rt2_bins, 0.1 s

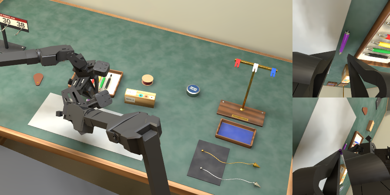R 368 -28 103, 62 33 -72, 39 66 64, 5. L 503 -17 44, 11 -41 -91, 99 13 6, 26. Camera -502 -581 1220, 66 24 -72, 40 -91 6

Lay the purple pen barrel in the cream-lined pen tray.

0 128 128 128 128 128 128 254 128 128 123 128 128 128 153
